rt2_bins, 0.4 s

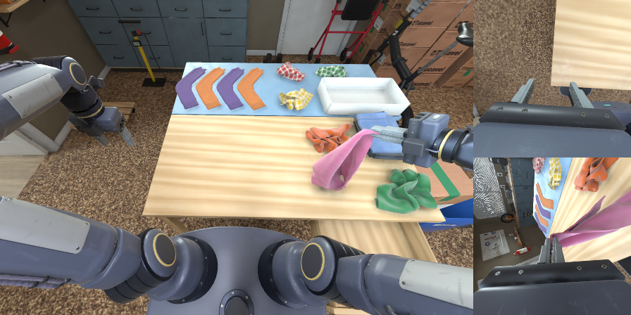R 377 -357 1149, 70 48 -53, -44 -30 -85, 3. L 380 378 1071, 0 0 -100, -1 -100 0, 72. Base. Camera 41 2 1528, 54 2 -84, 3 -100 0

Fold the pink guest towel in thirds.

0 143 172 159 129 128 135 255 128 128 128 128 128 128 89 128 128 128
